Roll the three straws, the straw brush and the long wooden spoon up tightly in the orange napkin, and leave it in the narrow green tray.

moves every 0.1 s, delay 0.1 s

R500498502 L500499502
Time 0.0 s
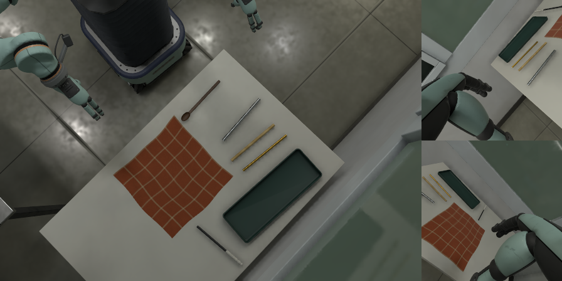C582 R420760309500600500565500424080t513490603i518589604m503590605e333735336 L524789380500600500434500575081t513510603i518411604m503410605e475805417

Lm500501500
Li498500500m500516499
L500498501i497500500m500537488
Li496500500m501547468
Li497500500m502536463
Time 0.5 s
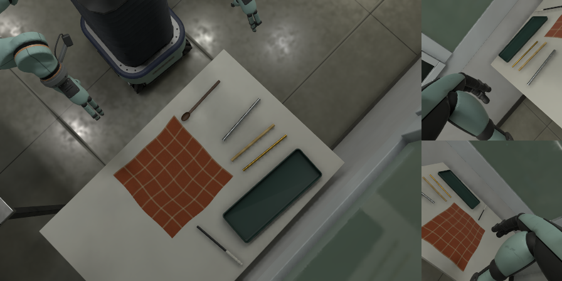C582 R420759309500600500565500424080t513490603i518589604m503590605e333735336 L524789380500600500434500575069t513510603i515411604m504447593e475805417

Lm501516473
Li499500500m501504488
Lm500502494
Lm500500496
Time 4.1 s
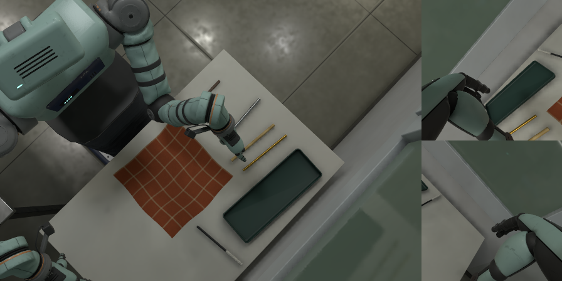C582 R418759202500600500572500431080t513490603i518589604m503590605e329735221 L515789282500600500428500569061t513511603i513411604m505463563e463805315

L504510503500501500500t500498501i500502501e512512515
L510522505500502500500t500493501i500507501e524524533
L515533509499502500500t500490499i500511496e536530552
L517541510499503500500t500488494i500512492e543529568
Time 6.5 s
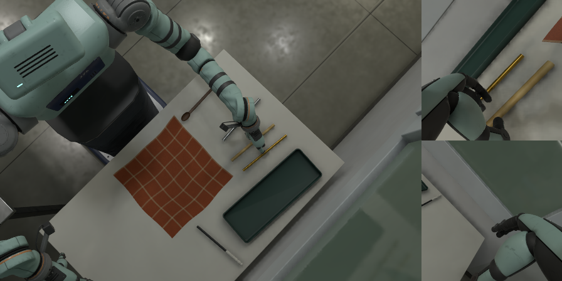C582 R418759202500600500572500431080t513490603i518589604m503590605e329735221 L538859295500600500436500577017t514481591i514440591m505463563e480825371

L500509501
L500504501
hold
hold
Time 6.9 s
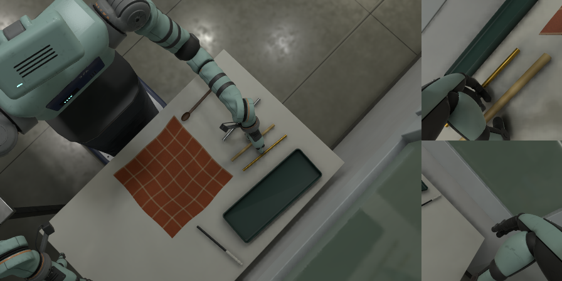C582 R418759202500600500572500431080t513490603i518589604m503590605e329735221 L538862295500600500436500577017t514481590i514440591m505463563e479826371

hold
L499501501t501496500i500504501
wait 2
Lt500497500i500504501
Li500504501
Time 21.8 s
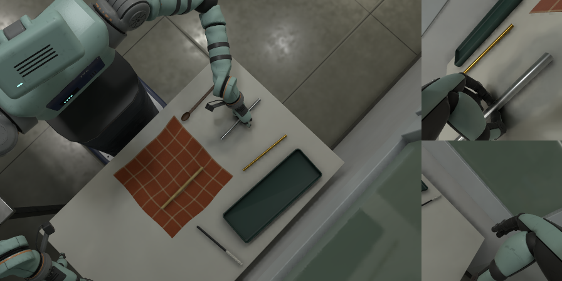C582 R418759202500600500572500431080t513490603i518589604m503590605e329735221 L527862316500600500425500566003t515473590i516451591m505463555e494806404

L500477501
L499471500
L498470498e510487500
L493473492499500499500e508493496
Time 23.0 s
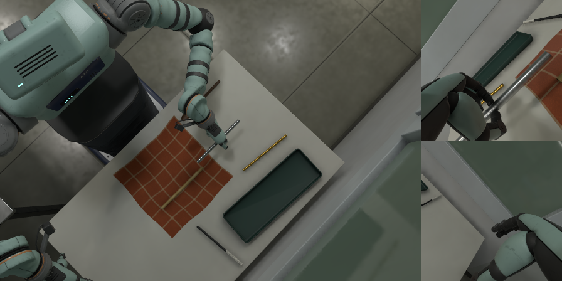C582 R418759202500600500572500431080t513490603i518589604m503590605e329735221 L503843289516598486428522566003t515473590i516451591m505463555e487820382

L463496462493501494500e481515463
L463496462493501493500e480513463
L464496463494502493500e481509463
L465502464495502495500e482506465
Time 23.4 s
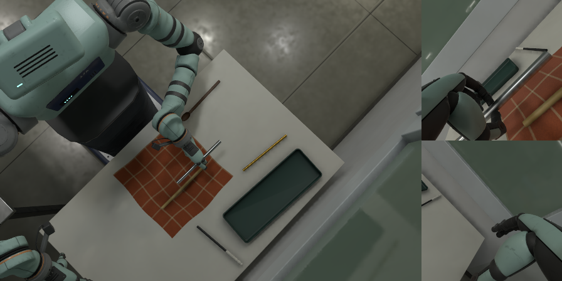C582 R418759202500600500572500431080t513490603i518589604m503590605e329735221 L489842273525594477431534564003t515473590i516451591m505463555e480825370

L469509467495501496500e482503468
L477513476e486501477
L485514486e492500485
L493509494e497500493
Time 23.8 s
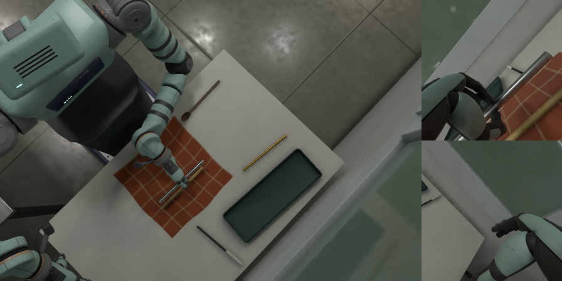C582 R418759202500600500572500431080t513490603i518589604m503590605e329735221 L476846258531591471435542563003t515473590i516452591m505463555e473827356

hold
L500499501
hold
L500500502
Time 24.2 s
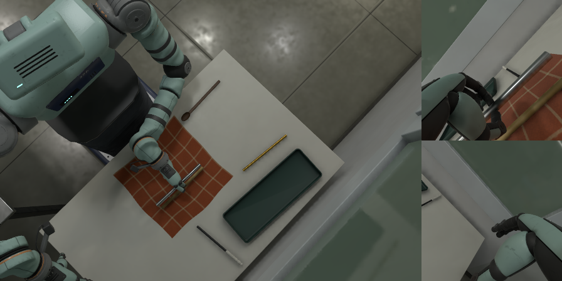C582 R418759202500600500572500431080t513490603i518589604m503590605e329735221 L475848256530591471435542563003t515473590i516452591m505463555e472827354

L500509502
L500518502
L500519502499499500500
L500515502
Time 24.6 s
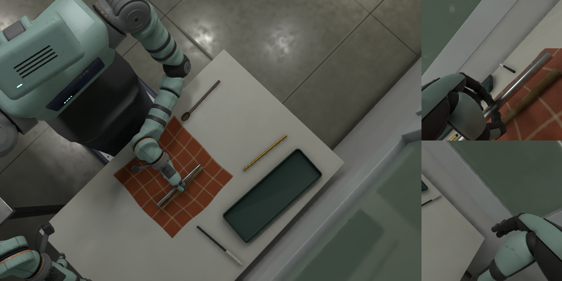C582 R418759202500600500572500431080t513490603i518589604m503590605e329735221 L475855257531591471434542563003t515473590i516452591m505463555e471827355

L500512501
L500509501
L500504501
hold
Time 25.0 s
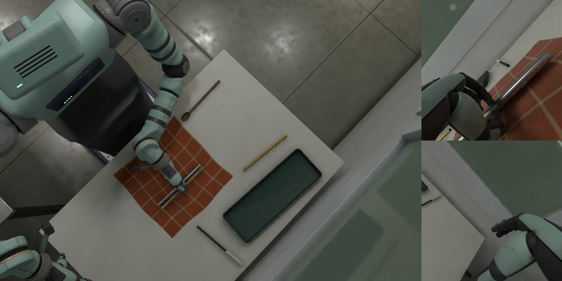C582 R418759202500600500572500431080t513490603i518589604m503590605e329735221 L475860257531591471434542562003t515473590i516452591m505463555e470828356

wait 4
L500498502
hold
hold
hold
Lt500497499m500499500
Lt500499499i499499500m500500503
Lt500502500i499496501m500500505
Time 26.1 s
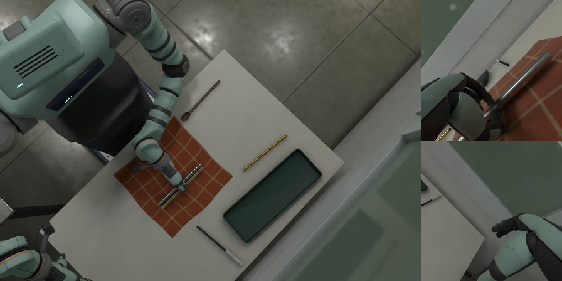C582 R418759202500600500572500431080t513490603i518589604m503590605e329735221 L475860257531591471434542562003t515473590i516451591m505463555e470828356

Li499495501m500501506
Lt500503501i499495501m500500505
hold
Li500499500
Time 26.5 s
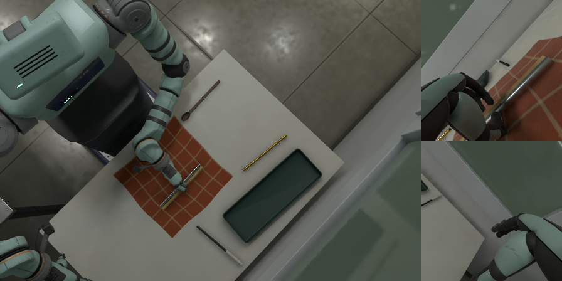C582 R418759202500600500572500431080t513490603i518589604m503590605e329735221 L475859257531591471434542562008t515475590i515445592m505464562e470828356

hold
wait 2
L501493501e504498498
L501482501e504498498
L504475503e504498500
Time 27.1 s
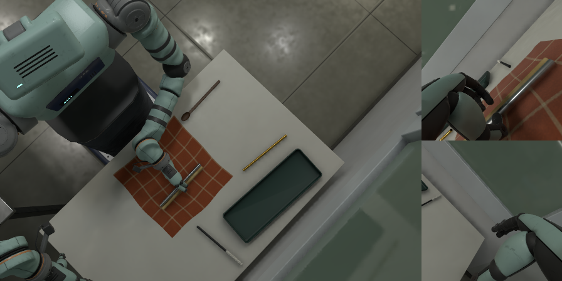C582 R418759202500600500572500431080t513490603i518589604m503590605e329735221 L475856257530591471434542562009t515476591i515445592m505464562e471827356

L511474505501500501500e508497502
L524480510503501503500e517494507
L538489515505502505500e527490513
L547494518507502506500e533485517
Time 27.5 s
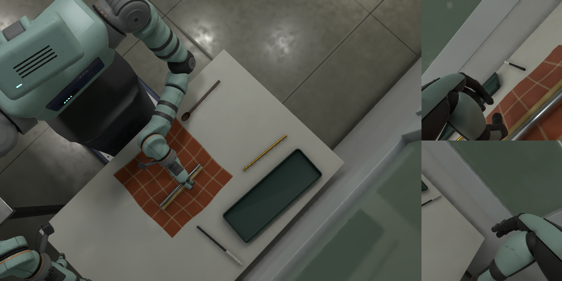C582 R417759202500600500572500431080t513490603i518589604m503590605e329735221 L482848260527593474434538565009t515476591i515445592m505464562e475826358

L550496519507502506500e534481517
L551496519506502506500
L551496519507503506500
L551496519507503506500
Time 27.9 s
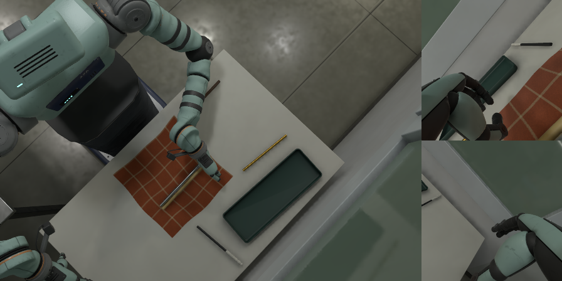C582 R418759202500600500572500431080t513490603i518589604m503590605e329735221 L504847268517597483433524570009t515476591i515445592m505464562e490818366

L551496519507502506500e529472513
L551496519507502507500e527470510
L551496519506502507500e523472507
L549498519506502506500
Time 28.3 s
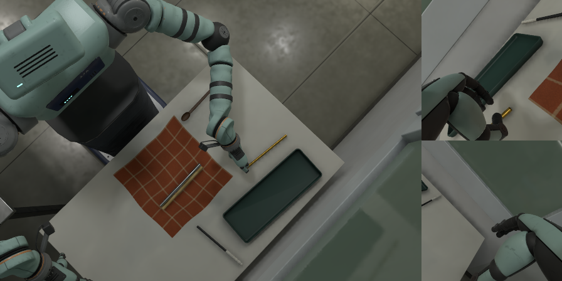C582 R418759202500600500572500431080t513490603i518589604m503590605e329735221 L527847277507600493434510575009t515476591i515445592m505464562e502806372

L548502519506502505500
L541506516504501503500
L529510512
L517509507
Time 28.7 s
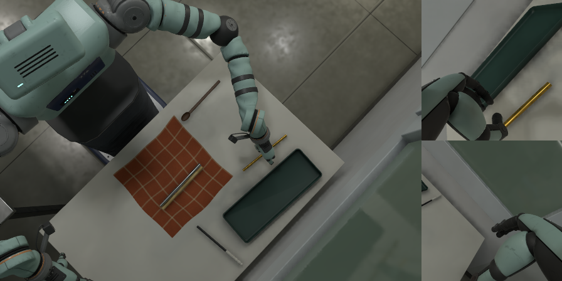C582 R418759202500600500572500431080t513490603i518589604m503590605e328735221 L546849284500600500436500577009t515476591i515445592m505464562e509797373

hold
L500499501
hold
hold
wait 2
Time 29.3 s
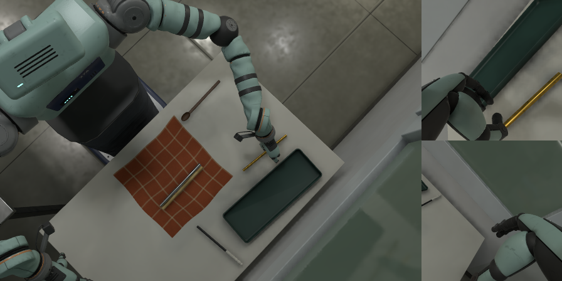C582 R418759202500600500572500431080t513490603i518589604m503590605e328735221 L549851286500600500436500576009t515476591i515445592m505464562e509797373

L498499500
hold
hold
hold
L498509502500501500500t499503500i499497500
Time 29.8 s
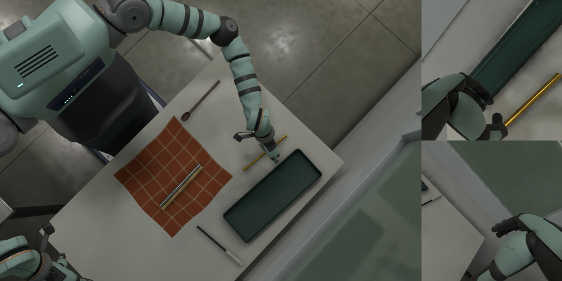C582 R418759202500600500572500431080t513490603i518589604m503590605e329735221 L549851285500600500436500576009t515476591i515445592m505464562e509797373

L497520502
L498520501
L499516501500500501500
L499512501
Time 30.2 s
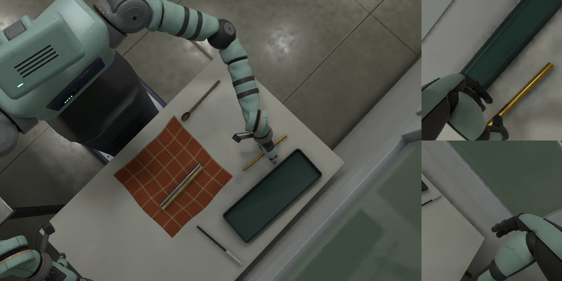C582 R418759202500600500572500431080t513490603i518589604m503590605e329735221 L548859286500600500436500577013t514479591i514443592m505464562e507800372

L499509501
hold
L499501501
hold
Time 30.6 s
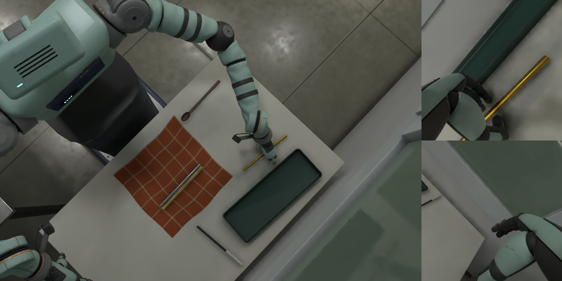C582 R418759202500600500572500431080t513490603i518589604m503590605e328735221 L548862286499600500436500577013t514479591i514443591m505464562e506802370

hold
Lt501495500i501504501
hold
Li501504501
Li500504501
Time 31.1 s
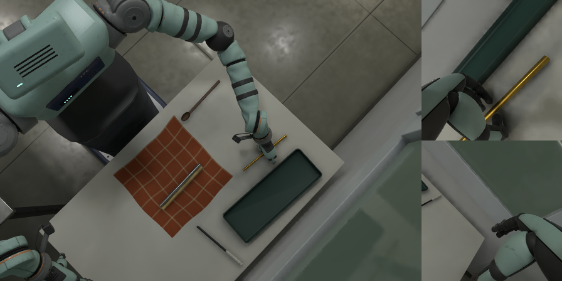C582 R418759202500600500572500431080t513490603i518589604m503590605e329735221 L548862285499600500436500577008t514475591i515446591m505464562e506802370

Li500504501
Lt500499500i500504501
Lt500498500i500504501
Lt500497500i500504500
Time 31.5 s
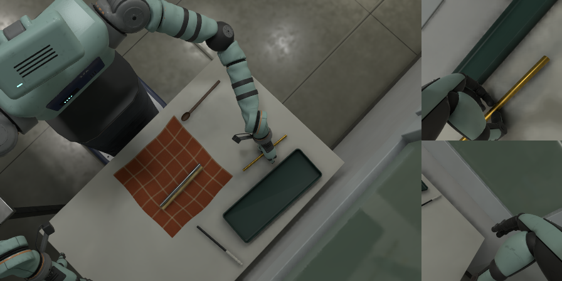C582 R418759202500600500572500431080t513490603i518589604m503590605e329735221 L548862285499600500436500577004t515473590i515451591m505464562e506802370

Lt500497500i500504500
Lt500501500i500500501
L500500502t500499499i500502499m500500499
Lt501497498i501503498m500500497
hold
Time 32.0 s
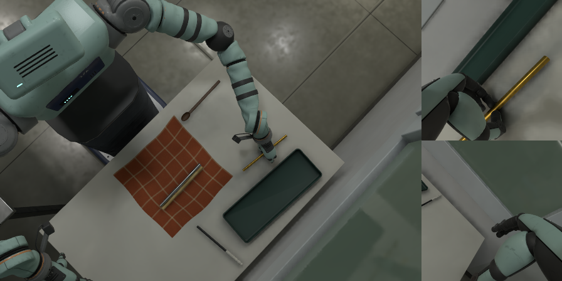C582 R418759202500600500572500431080t513490603i518589604m503590605e329735221 L548862285499600500436500577001t515472590i516453591m505464562e506802370

Lm500500497
Lt500497499i500503500m500500497
hold
Lm500500497
hold
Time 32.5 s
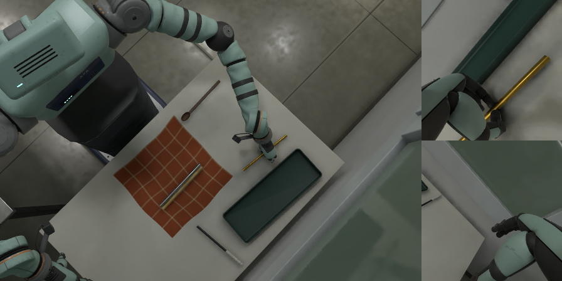C582 R418759202500600500572500431080t513490603i518589604m503590605e329735221 L548862286499600500436500577000t515472590i516454591m505463557e506802370

hold
Lt500496499m500499498
hold
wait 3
L499494501
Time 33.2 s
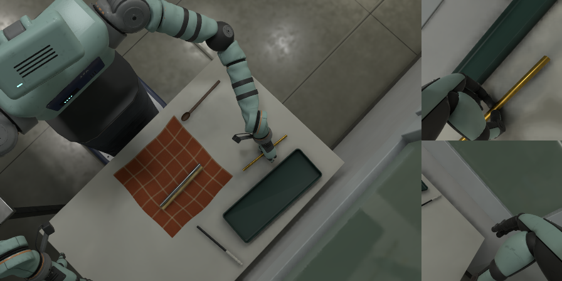C582 R418759202500600500572500431080t513490603i518589604m503590605e329735221 L548862286499600500436500577001t515471590i516454591m505462554e506802370

L500483501
L500473501i501504498
L499469501
L493471499499500499500
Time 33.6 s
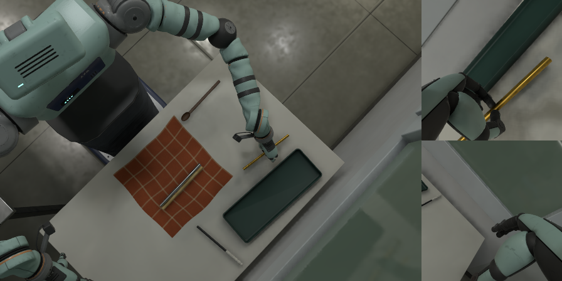C582 R418759202500600500572500431080t513490603i518589604m503590605e329735221 L548854286499600500436500577000t514471590i516454592m505462554e507800372

L484474495498500498500
L472481492497499497500
L459489488495498495500
L450494484493497494500
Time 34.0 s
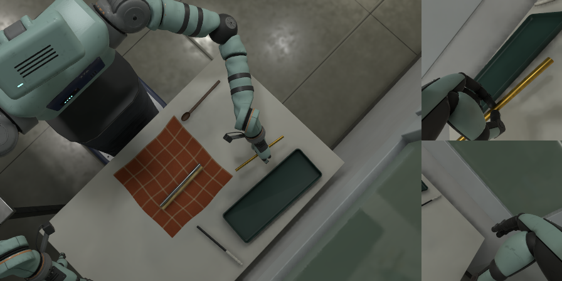C582 R418759202500600500572500431080t513490603i518589604m503590605e328735221 L539845283504600496435505576000t514471590i516454592m505462554e508798375

L448496484493497494500
L448496484493498494500e481524490
L448495484493498494500e479524487
L448495484493498494500e474526484
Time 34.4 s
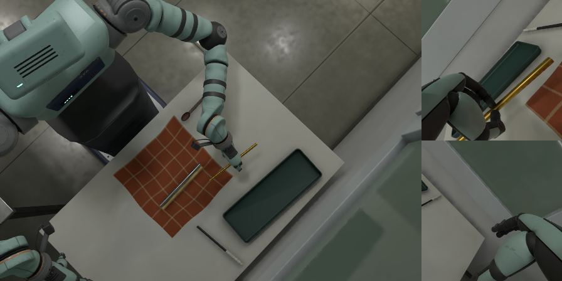C582 R418759202500600500572500431080t513490603i518589604m503590605e329735221 L517843274514598486434520572000t514471590i516454592m505462554e500809373

L448496484493497494500e471525481
L448496484493497494500
L448495484493498494500
L450499484494498494500
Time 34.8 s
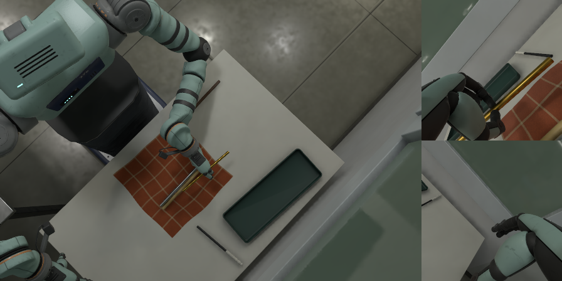C582 R418759202500600500572500431080t513490603i518589604m503590605e329735221 L491841265525594475433535566000t514471590i516454592m505462554e484822363

L452506485495498495500e469513480
L460512488497499497500e477508484
L473515492
L485513496
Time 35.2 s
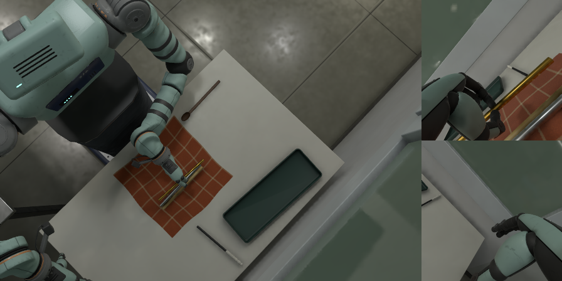C582 R418760202500600500572500431080t513490603i518589604m503590605e329735221 L475845260530591471434542562000t514471590i516454592m505462554e474826357

L494505499
hold
hold
hold
hold
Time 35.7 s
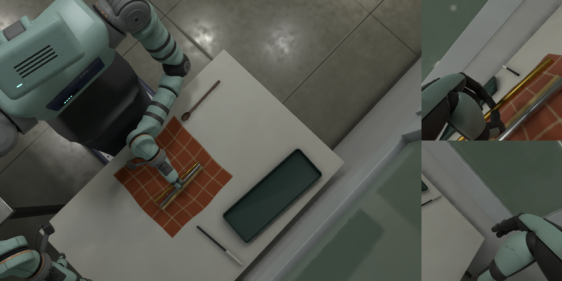C582 R418759202500600500572500431080t513490603i518589604m503590605e329735221 L472848259530591471434542563000t514471590i516454592m505462554e471827356

hold
L501499502
Lt502496499
hold
hold
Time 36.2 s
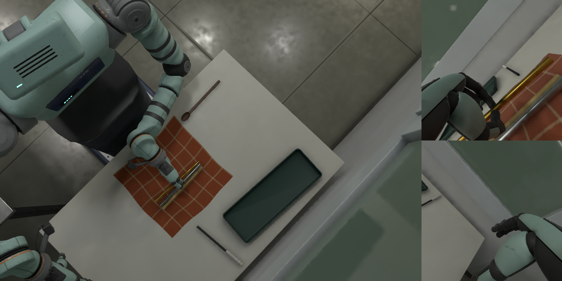C582 R418759202500600500572500431080t513490603i518589604m503590605e329735221 L473848259530591471434541563000t515471590i516454592m505462554e471827356

L500509500499500499500
L501519500499499499500
L501519500
L500516501
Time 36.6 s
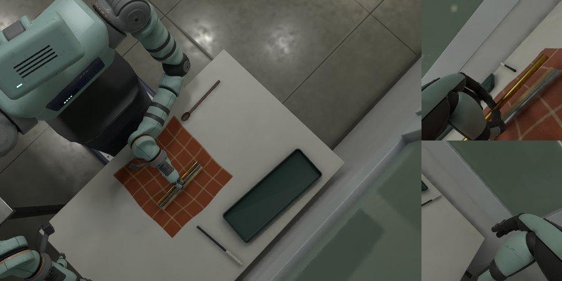C582 R418759202500600500572500431080t513490603i518589604m503590605e329735221 L473854259531590471434543562000t516471591i516454592m505462554e471828356

L500512501e502499498
L500509501e502498498
Le501499498
hold
